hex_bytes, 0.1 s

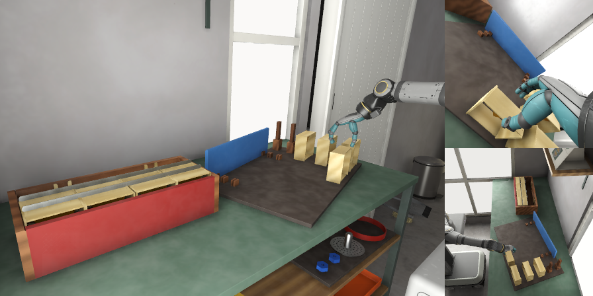R 429 279 994, -1 100 0, -81 -1 59, 54, tips 13 6 105, 20 73 105, 6 73 105. Base. Camera 428, 1 30 95, 100 -2 0

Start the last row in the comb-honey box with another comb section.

8027FF85D800800800539800800800800800800800800800800800800
